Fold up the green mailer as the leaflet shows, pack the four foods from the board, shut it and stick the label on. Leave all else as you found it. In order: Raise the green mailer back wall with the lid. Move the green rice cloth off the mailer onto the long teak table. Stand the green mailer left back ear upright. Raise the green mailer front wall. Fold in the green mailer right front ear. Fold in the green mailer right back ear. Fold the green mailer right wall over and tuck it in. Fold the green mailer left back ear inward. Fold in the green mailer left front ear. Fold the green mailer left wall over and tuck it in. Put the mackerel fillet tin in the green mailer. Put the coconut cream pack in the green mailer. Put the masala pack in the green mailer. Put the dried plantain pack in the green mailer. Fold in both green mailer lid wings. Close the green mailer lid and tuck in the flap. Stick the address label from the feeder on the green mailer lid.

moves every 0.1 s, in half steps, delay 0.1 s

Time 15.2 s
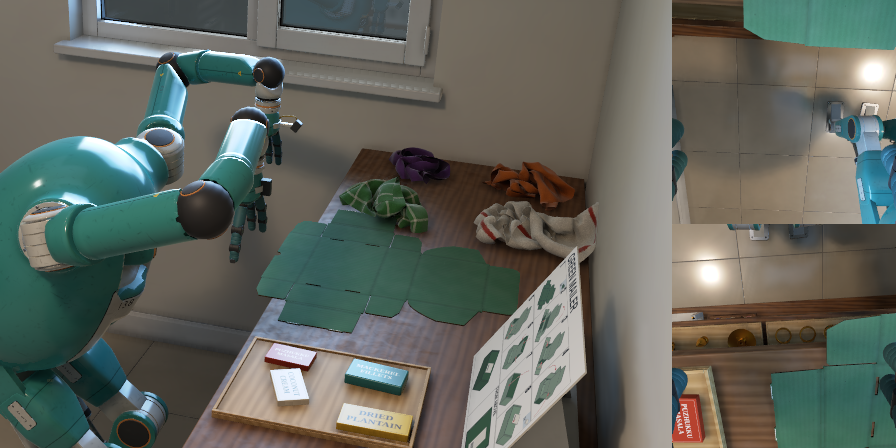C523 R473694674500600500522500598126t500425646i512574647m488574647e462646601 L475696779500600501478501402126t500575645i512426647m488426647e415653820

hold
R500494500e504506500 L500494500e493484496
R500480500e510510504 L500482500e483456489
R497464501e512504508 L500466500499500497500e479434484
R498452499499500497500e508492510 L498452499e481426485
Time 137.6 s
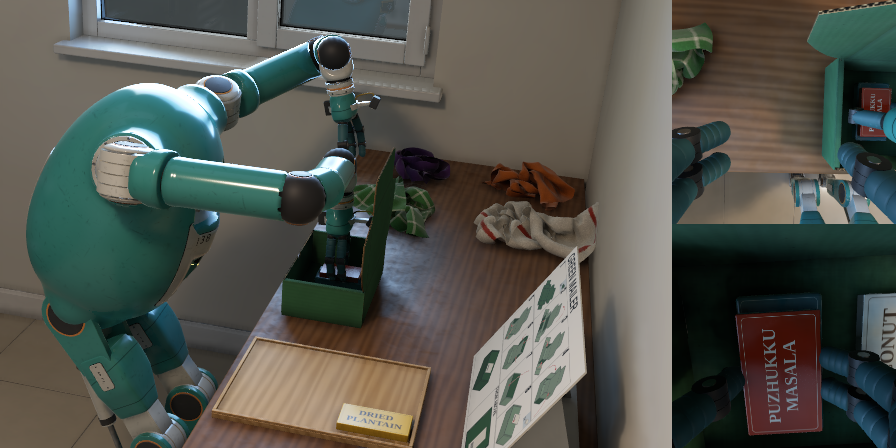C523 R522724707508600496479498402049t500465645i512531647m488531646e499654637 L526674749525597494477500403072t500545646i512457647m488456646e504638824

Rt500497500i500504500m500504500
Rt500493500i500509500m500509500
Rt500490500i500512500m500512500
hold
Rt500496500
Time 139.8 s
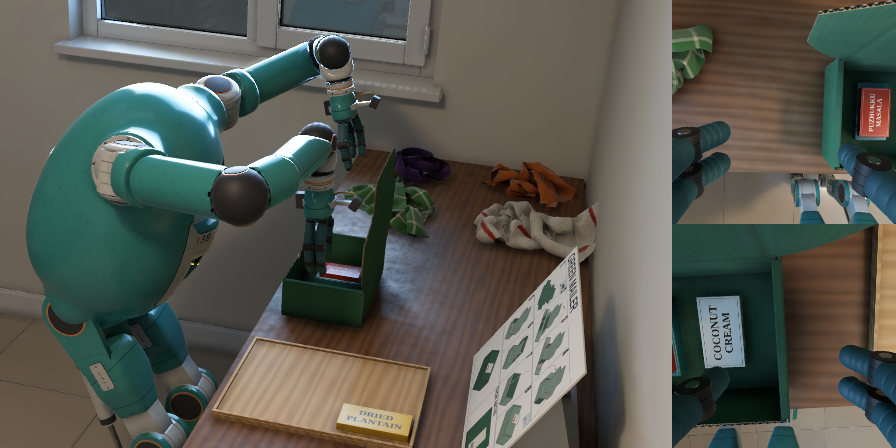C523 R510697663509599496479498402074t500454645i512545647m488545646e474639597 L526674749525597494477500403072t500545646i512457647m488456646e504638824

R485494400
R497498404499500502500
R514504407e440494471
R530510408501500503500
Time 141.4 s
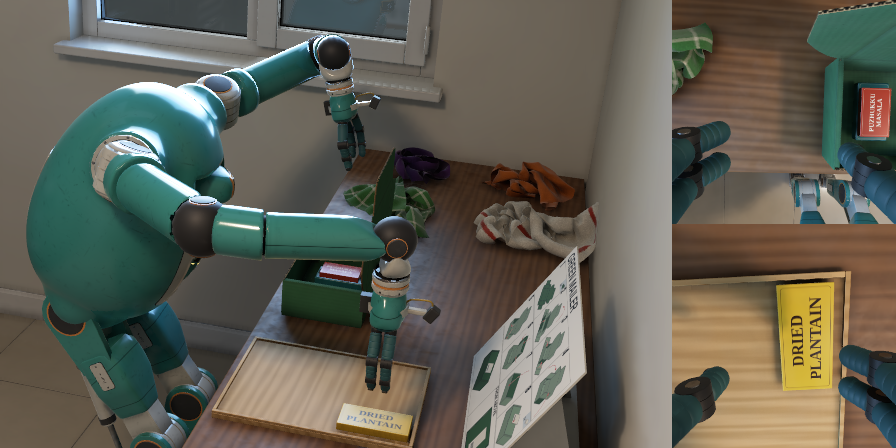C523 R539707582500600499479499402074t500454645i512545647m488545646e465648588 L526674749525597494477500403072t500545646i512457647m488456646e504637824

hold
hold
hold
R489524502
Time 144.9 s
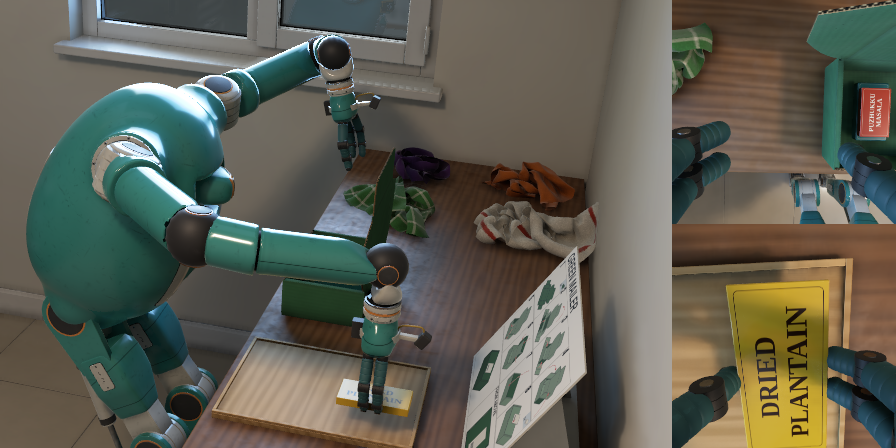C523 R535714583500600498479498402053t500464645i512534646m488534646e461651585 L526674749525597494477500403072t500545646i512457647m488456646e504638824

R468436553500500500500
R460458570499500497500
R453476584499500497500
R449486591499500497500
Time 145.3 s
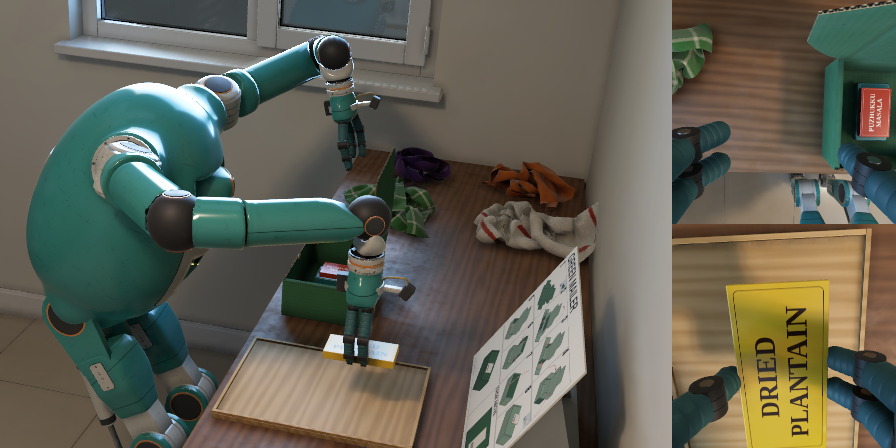C523 R527702596502600497479497402053t500464645i512534646m488534646e454644583 L526674749525597494477500403072t500545646i512457647m488456646e504638824

R450486594500500496500e474478493
R450486594500500496500
R451486592500500496500
R451490592
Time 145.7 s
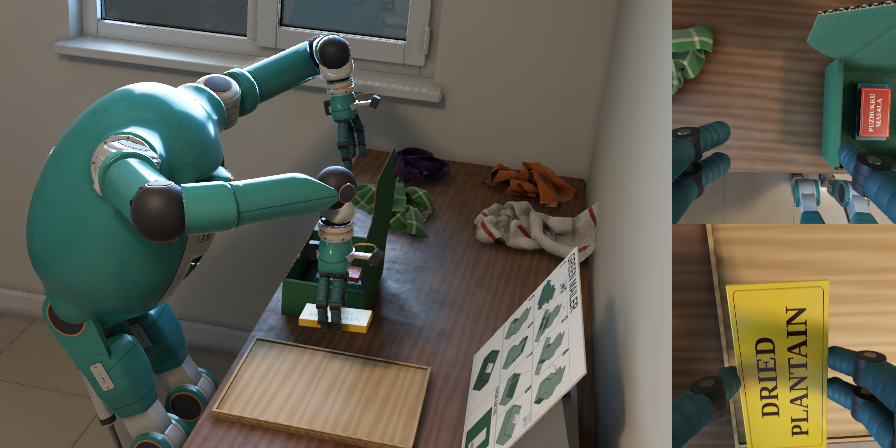C523 R516698617506600496479497402053t500464645i512534646m488534646e448639581 L526674749525597494477500403072t500545646i512457647m488456646e504637824

R453488593502500497500
R463490592
R475494595501500498500
R491498596e567498536
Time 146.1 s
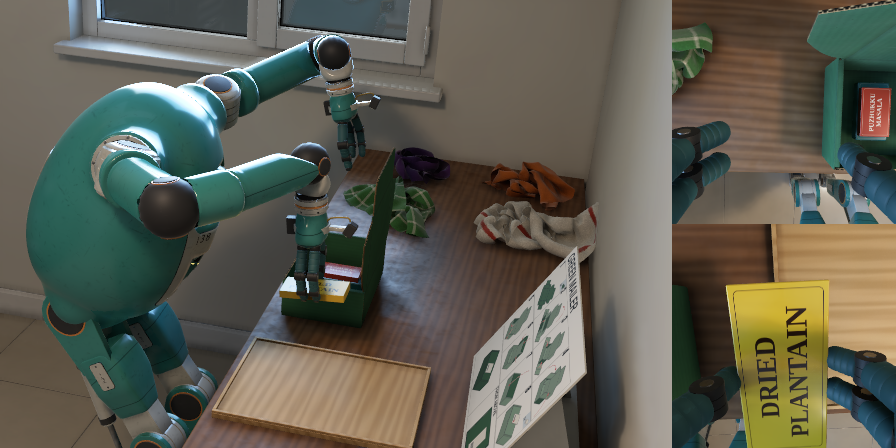C523 R507696637509600496479498402053t500464645i512534646m488534646e451638583 L526674749525597494477500403072t500545646i512457647m488456646e504637824

R506502599500500500500e580500546
R516504601e589502561
R526506600e588504570
R531508600502500501500e582506576
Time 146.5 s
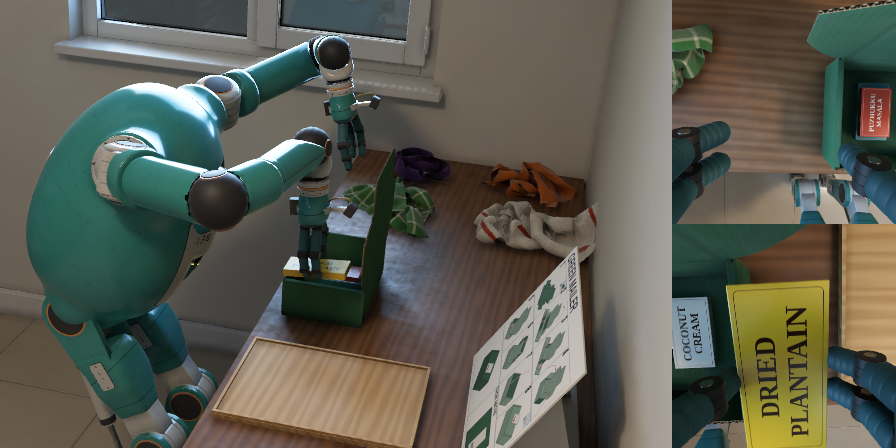C523 R509697659509599495479497402053t500464645i512534646m488534646e468638593 L526674749525597494477500403072t500545646i512457647m488456646e504638824

R530508602
R528508601502500501500
R526508593
R517504556
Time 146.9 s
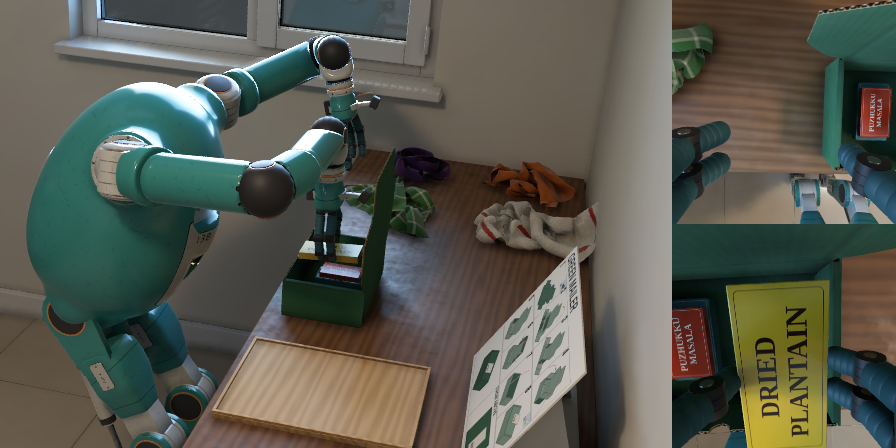C523 R516699681508600496479497402053t500464645i512534646m488534646e486640611 L526674749525597494477500403072t500545646i512457647m488456646e504637824

R505500518
hold
hold
hold
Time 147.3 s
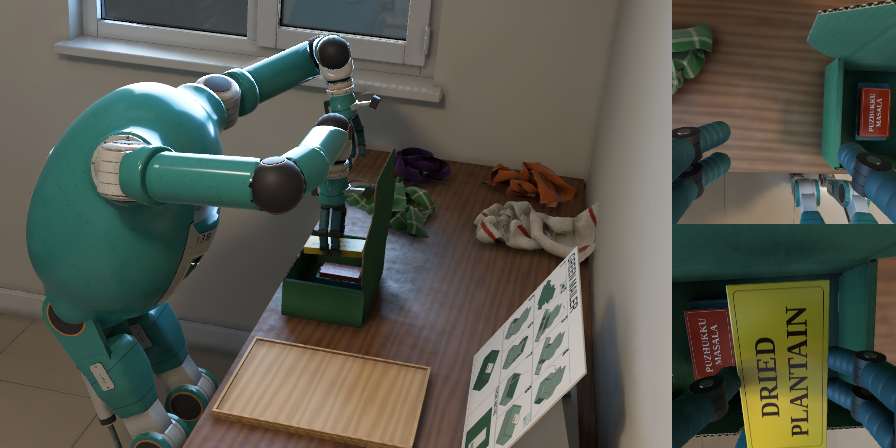C523 R517699686508600496479498402053t500464645i512534646m488534646e490641617 L526674749525597494477500403072t500545646i512457647m488456646e504637824

hold
R499546497
R498592496
R498606496
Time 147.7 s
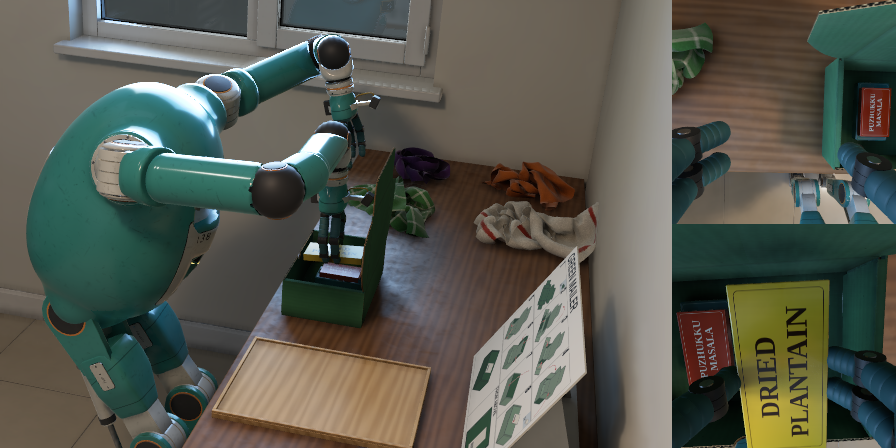C523 R517706686508600496479498402053t500464645i512534646m488534646e490643617 L526674749525597494477500403072t500545646i512457647m488456646e504637824

R499592497e504546500
R501570498
R501546498
R500522500500500500500
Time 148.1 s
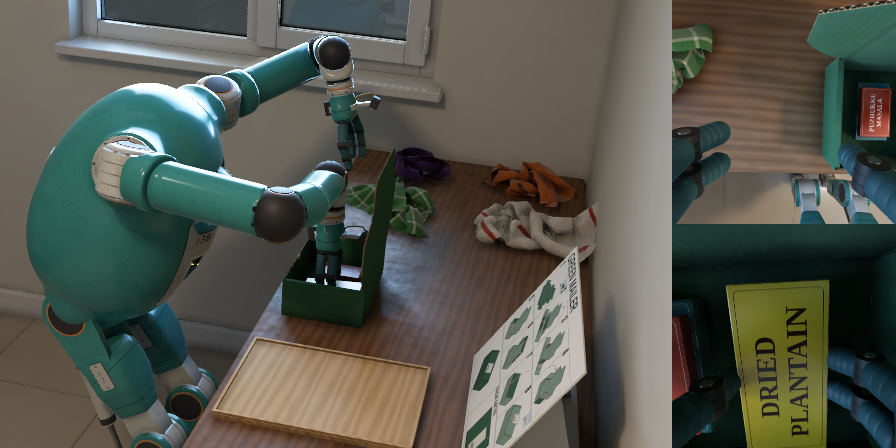C523 R517724685508600496479498402053t500464645i512534646m488534646e491654616 L526674749525597494477500403072t500545646i512457647m488456646e504638824

hold
hold
hold
Rt500508499i500494499m500494499 L507496497499510497500t500492500i500508500m500509500
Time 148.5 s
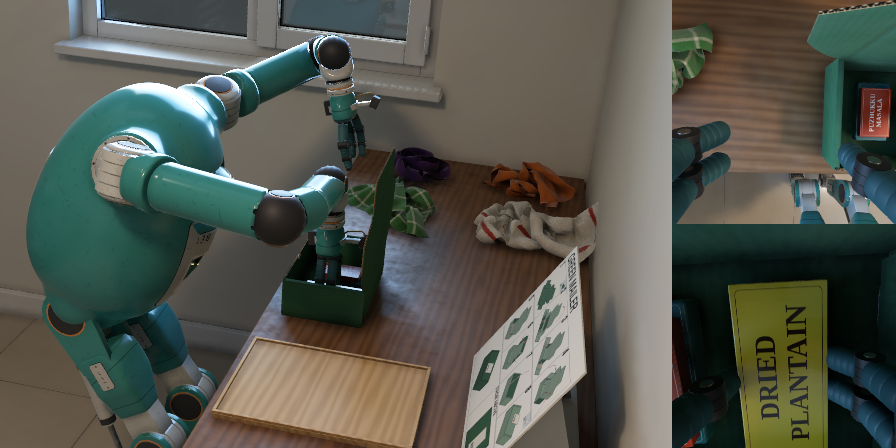C523 R517726685508600496479498402053t500464645i512534646m488534646e491655617 L526674749525597494477500403072t500545646i512457647m488456646e504638824

Rt500501500i500499500m500499500 L513490494500520493500t500488500i500512500m500512500
Rt500498500i500501500m500501500 L516488494498522492500t500488500i500512500m500512500
R500494500t500497500i500503500m500503500 L518488495496522491500t500488500i500512500m500512500
R498458499t500497500i500504500m500504500 L517490496498522492500t500496499i500503499m500503499
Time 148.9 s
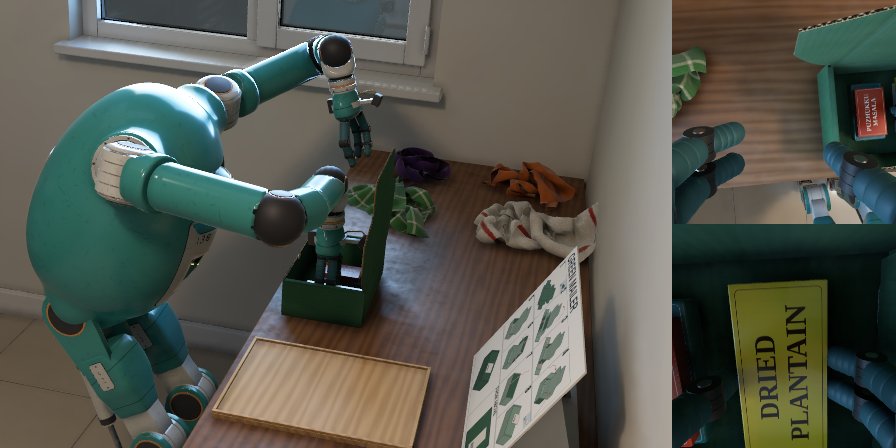C523 R517726685508600496479498402056t500462645i512535646m488535646e491655617 L529672748528595489464500407050t500534646i512467647m488467647e504638825

R497418498t500495500i500506500m500506500 L516490494499522490500t500488497i500509498m500509498
R490402496t500496500 L516488494499522490500t500498500i500502500m500501500
R483404494500498500500 L516488494498522492500t500490498i500508499m500507499
R480412487499492497500 L514488492498522492500t500502501i500500501m500500501
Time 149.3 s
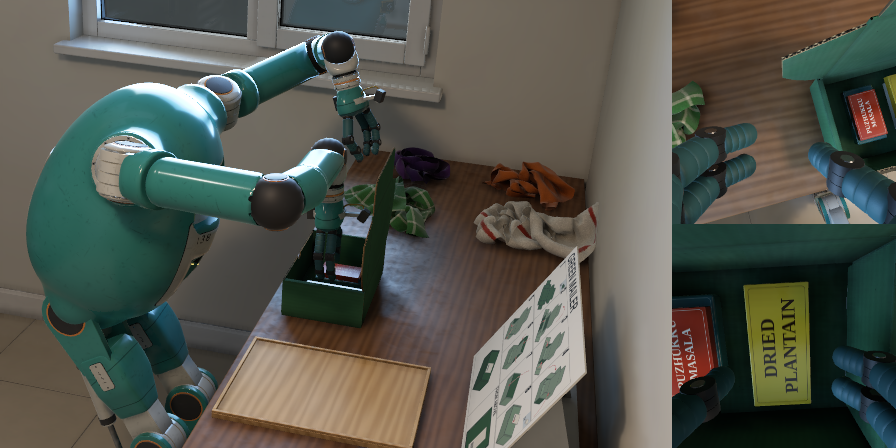C523 R515708685508600496479498402066t500458645i512541646m488541646e490647615 L532669747532593483448503414035t500526645i512474646m488473646e503638826

R480420480500486493500e475448477 L514488492498524492500
R483430470499476487500 L516488494498524492500
R487440465498468485500 L516488494498522492500
R488446464499464483500 L514490492498522492500
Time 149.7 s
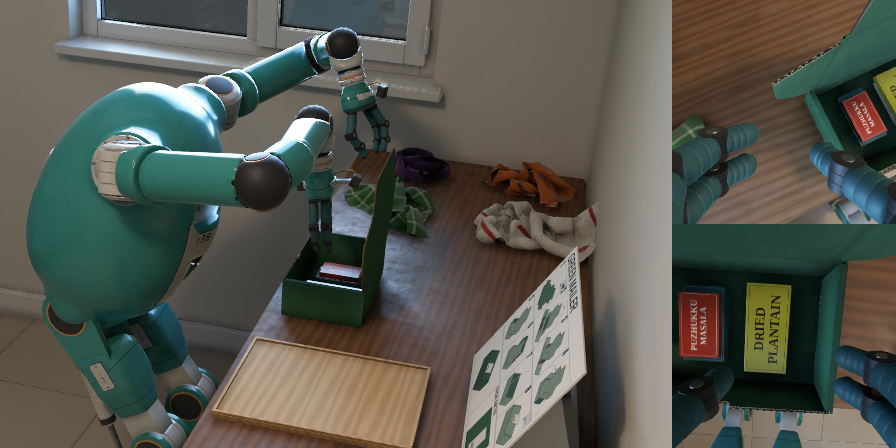C523 R512691679517599498493499400067t500457645i512541646m488541646e484636609 L536667745534591476434505425035t500526645i512475647m488474646e502638827

R486446463499462483500 L515488491496522491500
R486446463497462482500 L515488491498522492500
R489446462497464482500 L514488492499522490500
R496448462499464483500 L514488492499522490500
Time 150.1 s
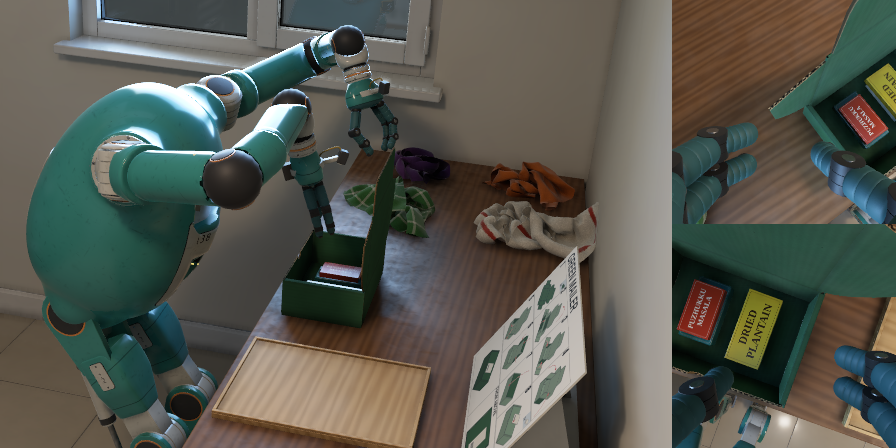C523 R509679671530595503522496402067t500457645i512541646m488541646e473632599 L539664743535588469423509437035t500527645i512475647m488474646e501639828

R505450458500462481500 L514488492498522492500
R517454454498462480500 L515488491498522492500
R531456451498462480500 L515488491498522492500
R546460451499462483500 L514488492498522492500e499498502
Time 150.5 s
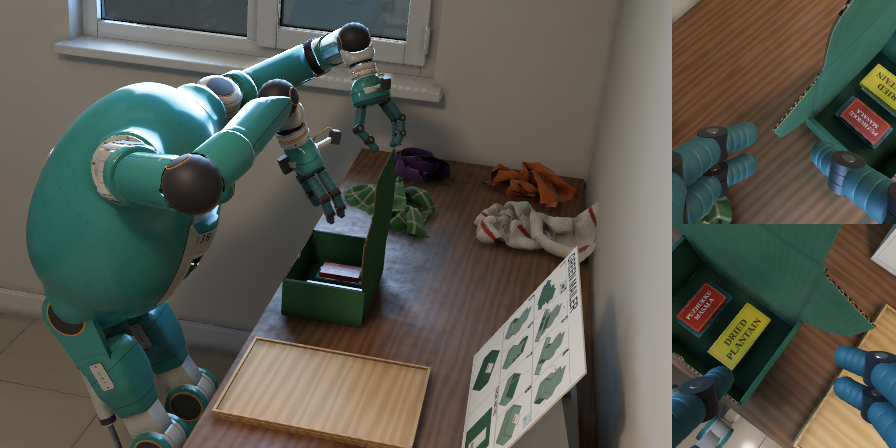C523 R511668662541590513548491413067t500457645i512541646m488541646e459631588 L543661741535586462414514451035t500527645i512475647m488474646e501640828

R554462449499462483500e454508475 L514488492498522492500
R557462448498462480500e460504481 L513488491498522492500
R553464451498466480500 L513490491498520492500
R531480470499478487500 L509494494499512494500
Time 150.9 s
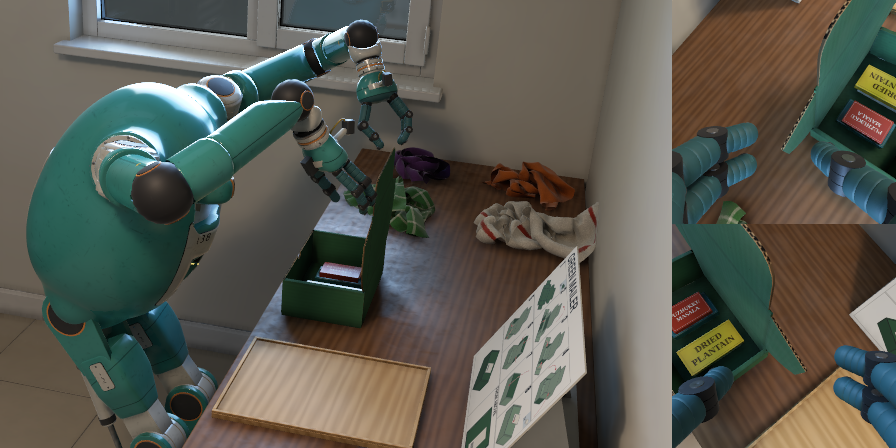C523 R523659651548584526569482430067t500457645i512541646m488541646e448632583 L545659739533583455408519467035t500527645i512475647m488474646e501640828

R511494490
hold
hold
hold
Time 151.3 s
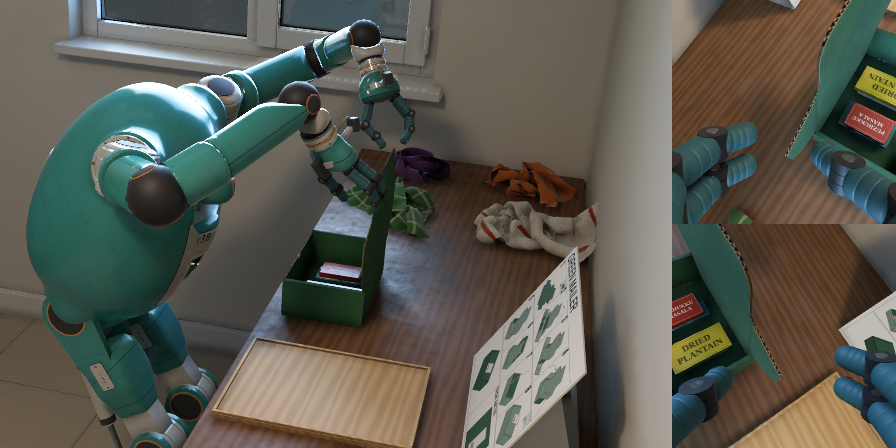C523 R526658649549582529573480434067t500457645i512541646m488541646e447633582 L546658738533582454407520470035t500527645i512475647m488474646e502641828

hold
R512520515t500509500i500492500m500491500 L505518484
R525540528t500512500i500488500m500488500 L512536467
R531548529t500512500i500488500m500488500 L513546461
R528540527t500501500i500499500m500499500 L512542463
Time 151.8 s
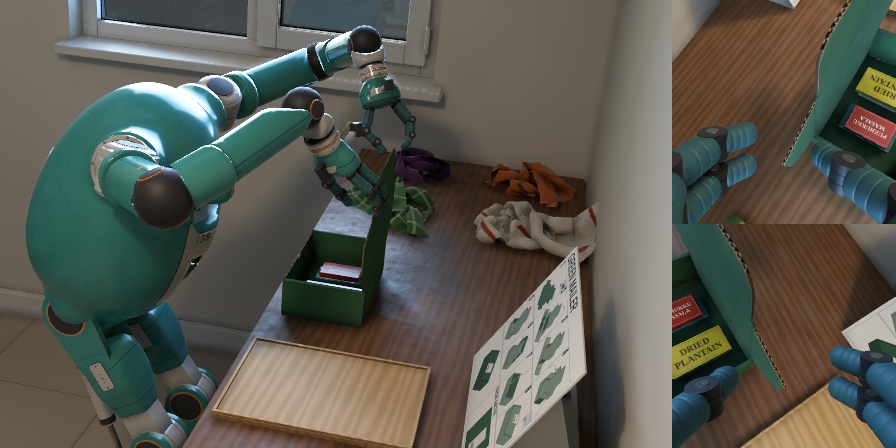C523 R528662652549582528573480434055t500464645i512536646m488535646e450635583 L547662735533582454407520470035t500527645i512475647m488474646e504643826

R515524517t500507498i500495499m500495499 L507524478
Rt500503500i500497500m500497500
Rt500504500i500495500
Ri500499500m500499500
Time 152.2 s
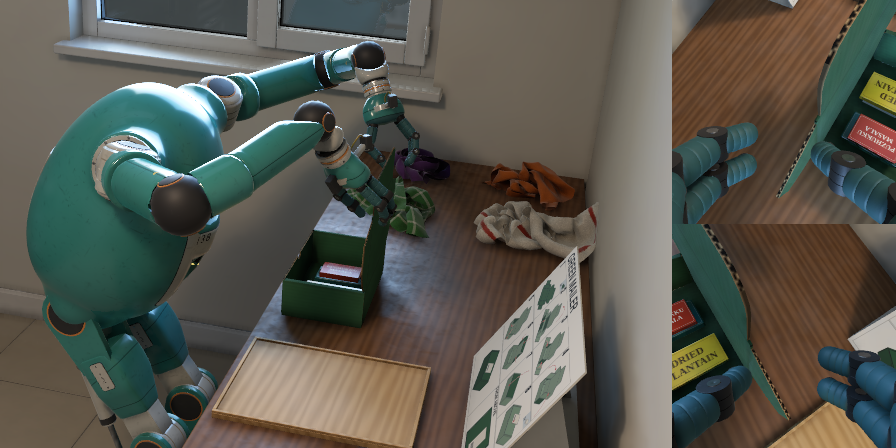C523 R532668655549582528573479434041t500471645i512529646m488529646e455638584 L549668730533582454407520470035t500527645i512475647m488474646e508646822

Rt500511497i500492498m500492498
R500504500t500501500i500498500m500498500 L500504500
R501526506t500506499i500495500m500495500 L499526494
R502550511t500496502i500502502m500502502 L498550489
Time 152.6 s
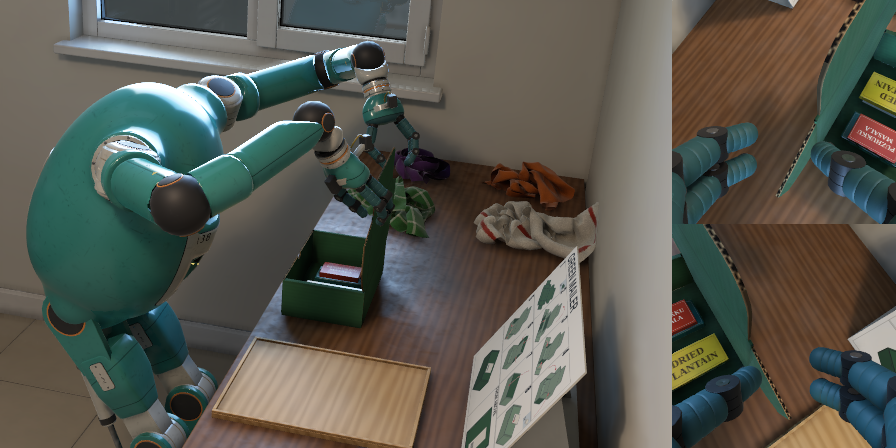C523 R532668655549582529573479434030t500477644i512524645m488524645e455638584 L549668730533582454407520470035t500527645i512475647m488474646e508646823

R504562512i500502501 L497560486
R504556512502502501500t500496501 L499558487499498502500
R502536508510514506500m500501500 L498538492494484510500
R500516504519530512500 L498516496489470517500
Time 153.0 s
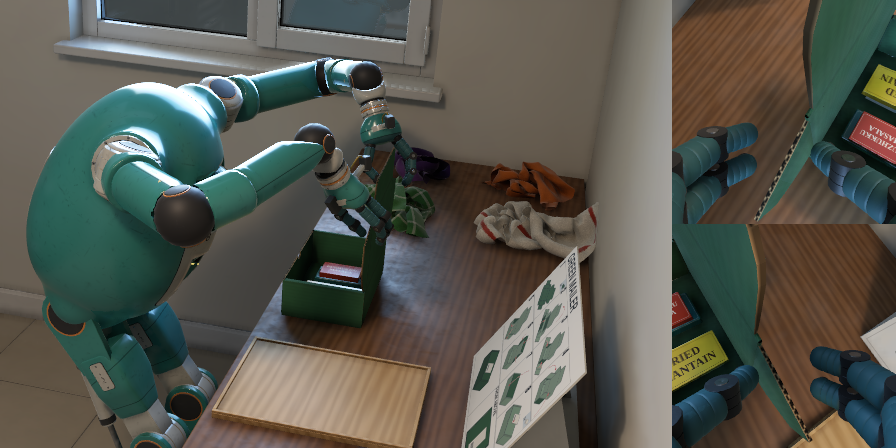C523 R533680658549582529572480434035t500474645i512526647m488525647e457643584 L549680727533582454407520469035t500527645i512475647m488474646e508651822

R499506502520536513500 L497506498485464519500
R499506502521536511500e498498499 L497506498484464521500
R501506503523538512500 L498504499486464522500e500498500
R498504503522538514500 L497504498486464522500
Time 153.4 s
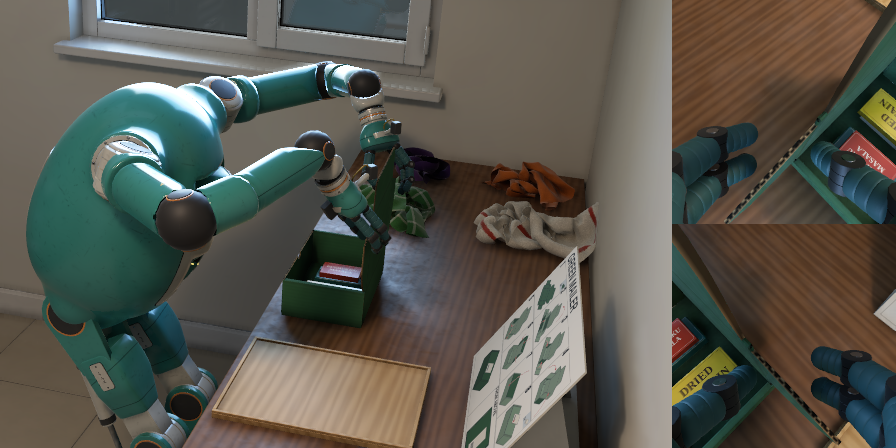C523 R533683659549582529554497416036t500473645i512526647m488526647e457644584 L548683726533582454416503445035t500527645i512475647m488474646e508653822

R496504502522536514500 L497504498484462521500
R495508504522536514500 L494508498486462522500
R493506503523536512500 L493504500487464520500
R493506503523536512500 L493506500485464519500
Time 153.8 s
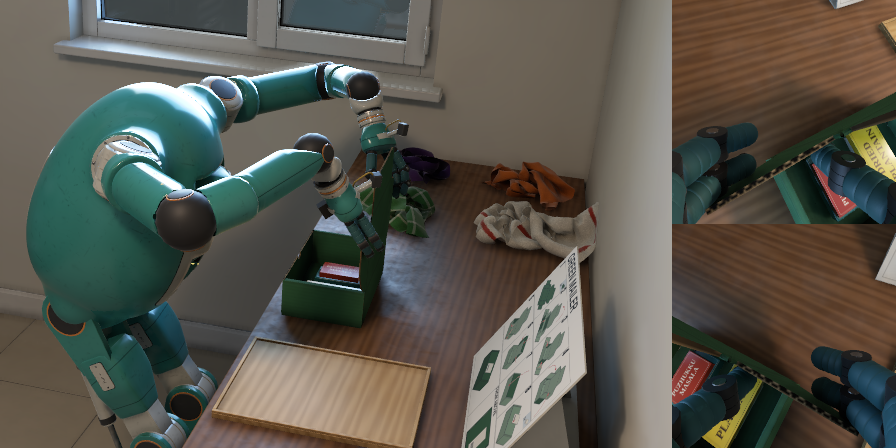C523 R532684659549583529528517405036t500473645i512526647m488526647e457644584 L547684726533583454437483424035t500527645i512475647m488474646e508653822

R493506503520538513500 L493506500484464521500
R492506505520538513500 L490506501486462522500m500501500
R492506505522538514500 L489506498486462522500
R493506507522538514500 L489506498484464521500m500502500
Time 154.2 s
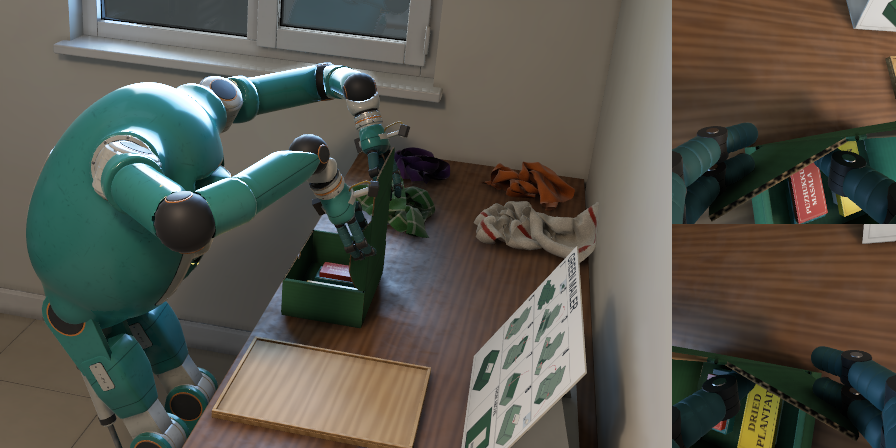C523 R530685660549582528498533406036t500473645i512526647m488527647e457645584 L546685726533582454464466413036t500527645i512475647m488473646e508654823

R493506507523538512500m500498500 L490506496484464521500t500500501
R494506510523538512500t500499501 L489506495486462522500
R494506513522538514500 L489506491486462522500t500501501m500502500
R495506518522536514500e511500505 L488506485486464522500
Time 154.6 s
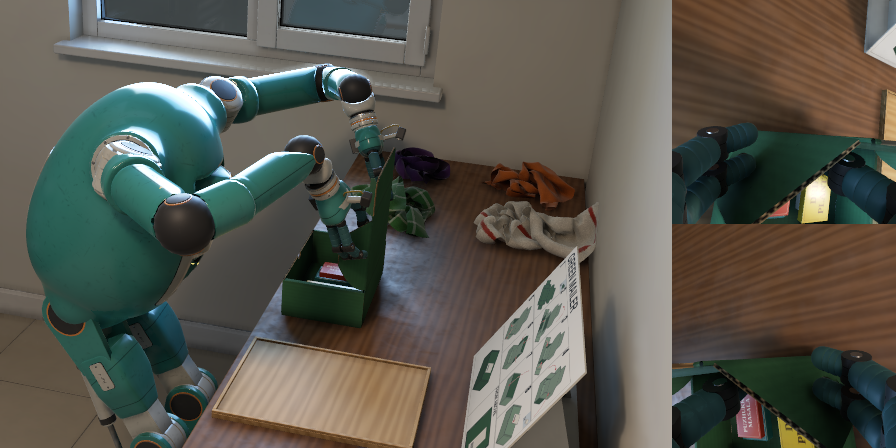C523 R529685661549582528469547418036t500474645i512526647m488527647e457646584 L543685726533582454495453412035t500527646i512475647m488474646e508655823

R498504529522534514500e521500511 L486504474487466520500e516504482
R500502540519530512500t500497501m500498500e535504520 L483502463488470519500
R505502548513520506500e542504527 L483500452491480511500m500501501
R507502552508510503500m500498499 L486502451496488507500
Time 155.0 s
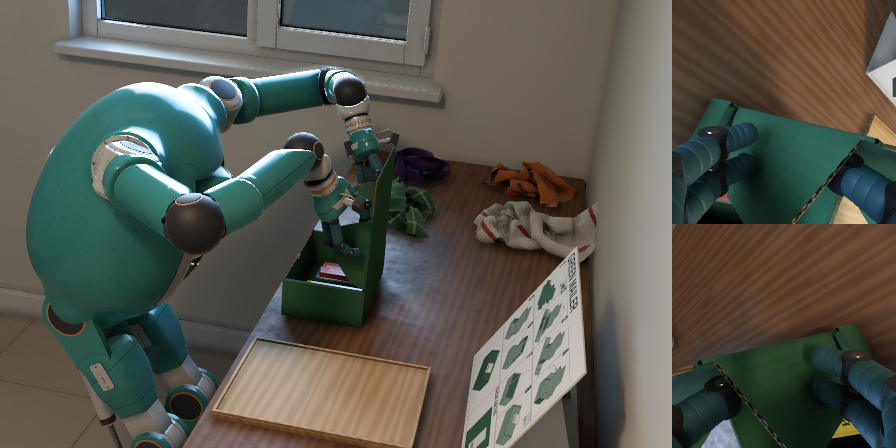C523 R528686667548583528445554437035t500474646i512526647m488527647e461646586 L540686721533583454524446420035t500527646i512475647m488473647e511656819

R506498535m500497499 L493498467m500503500
R502496508t500499500 L499496494t500500499
R491480470498496499500t500501499 L503480533499504497500
R480460442497494498500 L505460560500508496500m500503499
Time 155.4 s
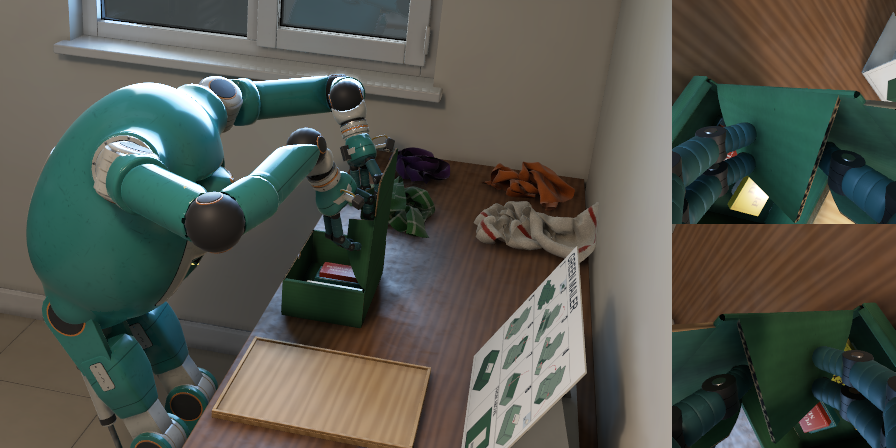C523 R529686673549583529441555441038t500472646i512527647m488526647e467647590 L538686715533583455531445422037t500528646i512474647m488473647e516657813

R477436447498496499500 L502436556m500503499
R482428465505502503500 L500426540498498506500
R495448463517510514500 L510448537490490520500m500502499
R504478453527516524500m500499500 L522478540484484533500m500500499
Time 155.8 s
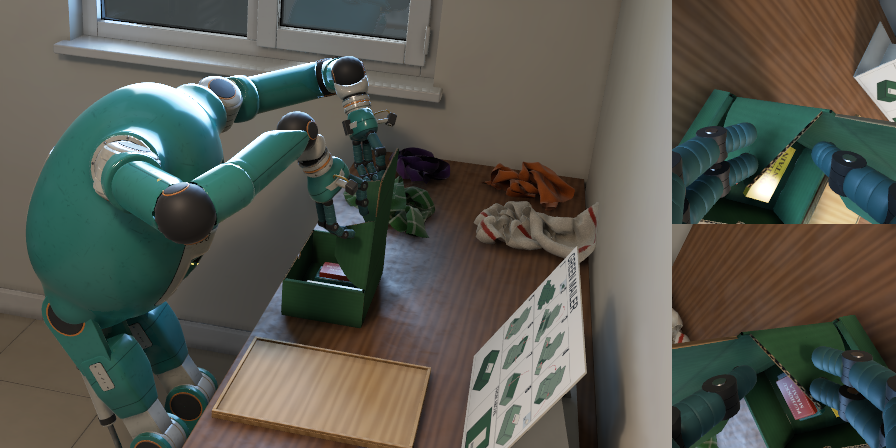C523 R524674663548582530442556440036t500473645i512527647m488525646e456641584 L539673726532583454529445422036t500527645i512474647m488475647e508650822

R506492449531518527500m500501500 L527494543481482538500m500498500
R507496452531520527500 L526496541481480538500
R509500460529520528500 L523500534485478538500
R510506469528522530500 L523504524488478537500
